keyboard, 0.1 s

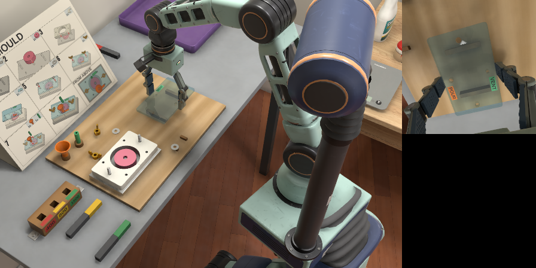R -92 1068 1085, 0 100 0, -85 0 53, 99. Base. Camera 1124, 1 75 66, 100 -1 0

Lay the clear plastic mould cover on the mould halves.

> a8 r13 s17 x13
